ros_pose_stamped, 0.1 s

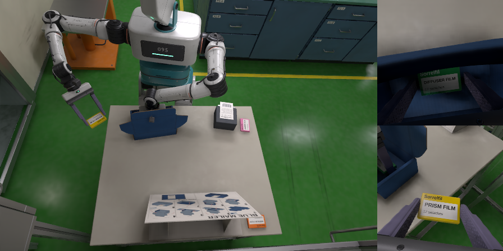R 413 -304 920, 43 48 -77, 75 -67 0, 84. L 356 -24 817, 0 -1 -100, 29 -96 1, 100. Base. Camera 961 120 1885, -51 4 -86, -8 99 9
right_pose: {position: {x: 0.4129, y: -0.3040, z: 0.9195}, orientation: {x: -0.857, y: -0.385, z: -0.312, w: 0.139}}
right_gripper: {position: 0.0841}
left_pose: {position: {x: 0.3563, y: -0.0239, z: 0.8174}, orientation: {x: 0.990, y: 0.144, z: 0.000, w: 0.003}}
left_gripper: {position: 0.1002}
base: {forward: 0.0000, left: 0.0000, turn_left: 0.000}

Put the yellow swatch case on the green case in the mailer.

right_pose: {position: {x: 0.4128, y: -0.3040, z: 0.9197}, orientation: {x: -0.857, y: -0.385, z: -0.312, w: 0.139}}
right_gripper: {position: 0.0802}
left_pose: {position: {x: 0.3549, y: -0.0242, z: 0.8444}, orientation: {x: 0.989, y: 0.145, z: 0.000, w: 0.003}}
